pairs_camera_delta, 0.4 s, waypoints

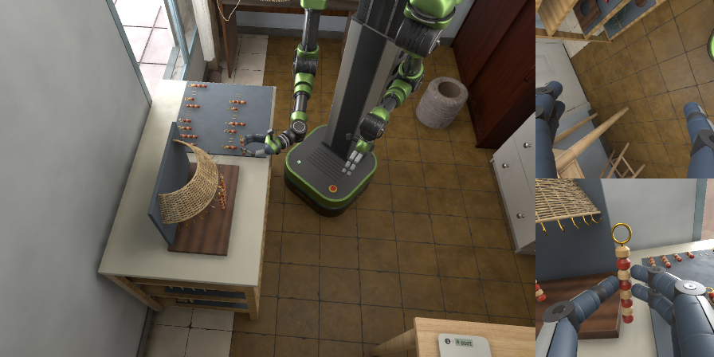R -97 -135 1489, -100 2 4, 1 -82 58, 11, tips 0 -14 145, 12 14 147, -12 14 146. L 366 -51 1558, -32 79 52, 51 -32 80, 126, tips 0 75 145, 12 -74 147, -12 -74 146. Base. Camera 1340, 0 -51 -86

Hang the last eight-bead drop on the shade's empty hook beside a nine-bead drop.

R: position x=+4 y=+1 z=-3 rotation rx=+0.5 ry=+0.6 rz=+0.8 grip=-11 thumb thumb_x=+0 thumb_y=+3 thumb_z=-1 index index_x=+0 index_y=-2 index_z=-1 middle middle_x=+0 middle_y=-3 middle_z=-1 | L: position x=+0 y=+0 z=+1 rotation rx=-0.1 ry=+0.0 rz=+0.0 middle middle_x=+0 middle_y=+0 middle_z=+0 | base forward=+1 left=+0 turn_left=+0.0
